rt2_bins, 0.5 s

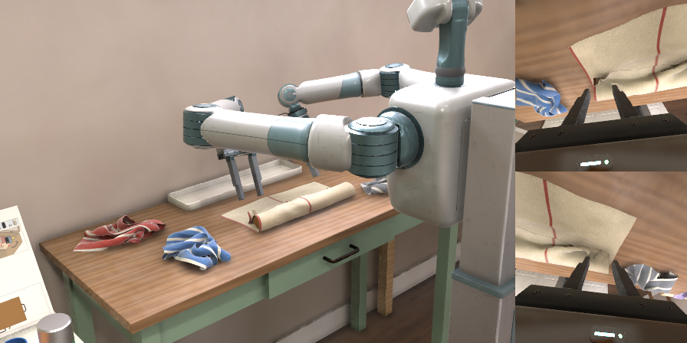R 590 -130 944, -45 -10 -89, 13 -99 4, 54. L 593 160 944, -45 10 -89, -14 -99 -5, 53. Base. Camera -718 1181 1622, 73 -59 -34, -64 -77 -4

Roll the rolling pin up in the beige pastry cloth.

0 129 124 148 111 83 179 106 128 125 149 146 83 77 107 128 128 128
